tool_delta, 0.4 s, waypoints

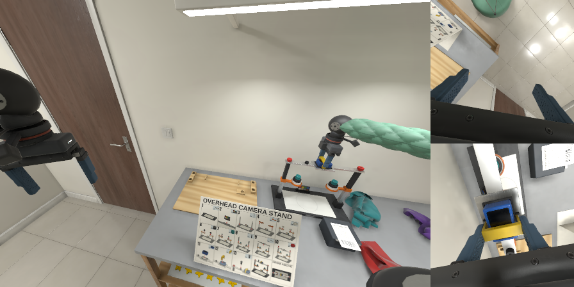R 572 463 613, 0 100 1, -22 1 -98, 57. L -372 259 257, 0 100 0, -96 0 -29, 110. Base. Camera 797, 0 50 87, 100 0 0

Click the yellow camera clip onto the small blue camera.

R500501509499501501490 L500500500500500500500 B500500500
